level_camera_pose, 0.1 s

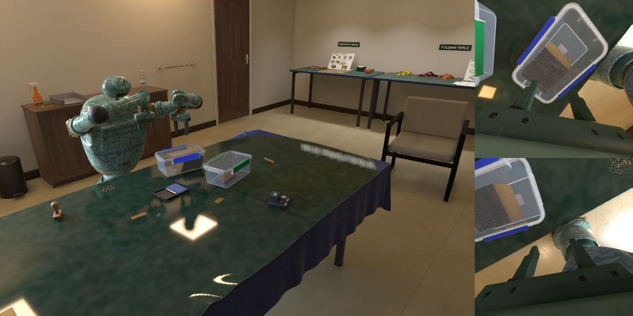R -536 582 1831, 1 100 -1, -87 0 -50, 60. L -334 580 1834, 0 100 0, -89 1 45, 60. Base. Camera 800, -1 38 93, 100 1 0
R366646708501600499413500450060 L417645709500600500411501545060 B500500500

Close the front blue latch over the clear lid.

done
